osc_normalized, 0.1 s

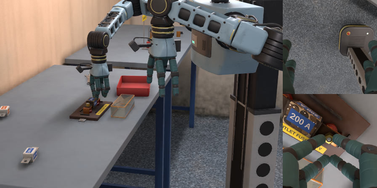R 445 -234 903, 0 0 -100, 17 -99 0, 9, tips 18 -13 130, 19 11 130, -19 7 128, -19 -7 128. L 362 359 1106, 0 0 -100, 0 -100 0, 112, tips 19 66 131, 19 -66 131, -19 -66 131, -19 66 131. Base. Camera 710 1543 1466, -23 -93 -30, -97 24 0

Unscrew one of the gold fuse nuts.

[0.012, -0.021, 0.001, 0.001, -0.006, 0.338, 1.00, 0.000, -0.009, 0.005, 0.000, 0.017, 0.010, 0.000, 0.014, 0.006, 0.000, -0.014, 0.004, 0.000, 0.000, 0.000, 0.000, 0.000, 0.000, -1.00, 0.000, 0.000, 0.000, 0.000, 0.000, 0.000, 0.000, 0.000, 0.000, 0.000, 0.000, 0.000, 0.000, 0.000, 0.000]
